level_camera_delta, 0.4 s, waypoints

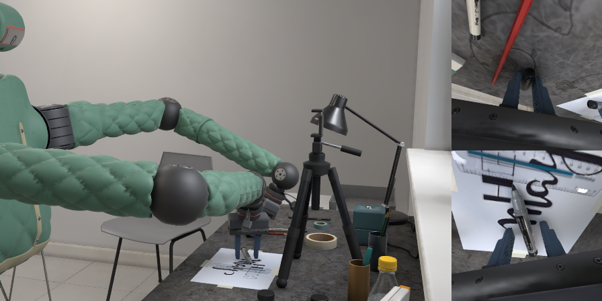R 64 539 1543, -3 98 19, -99 0 -13, 42. L 94 536 1742, -47 88 -3, 7 0 -100, 19. Camera 554, 0 15 99, 100 -1 0

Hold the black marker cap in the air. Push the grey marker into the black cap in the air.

R500500500501500500458 L500500500500500500482
